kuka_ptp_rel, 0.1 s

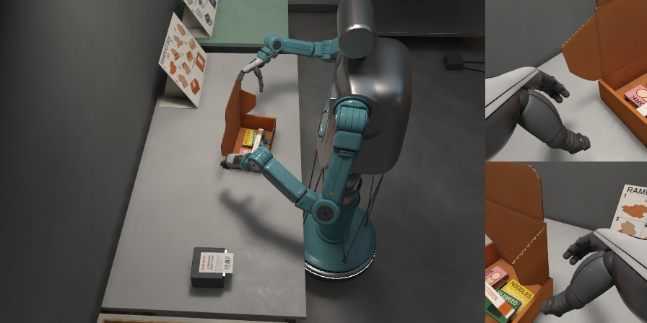R joints 25 40 -18 109 67 -65 27, 473 -174 189, -14 57 -81, 97 23 0, 76, tips 15 -1 125, 21 90 125, 4 90 125. L joints 5 35 -3 124 44 -75 28, 425 235 145, -2 -37 -93, -100 5 0, 72, tips 15 -3 124, 22 -90 125, 4 -90 125. Torso joints 367. Base. Camera 130 1323 1485, 16 -63 -76, -97 -23 -2

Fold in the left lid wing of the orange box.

R: PTP_REL {A1 -1.87, A2 0.47, A3 -0.87, A4 3.93, A5 -6.33, A6 -0.78, A7 4.26}
R: GRIP(72.3)
L: PTP_REL {A1 2.94, A2 -0.51, A3 0.88, A4 -5.09, A5 4.06, A6 1.03, A7 -1.41}
L: GRIP(72.2)
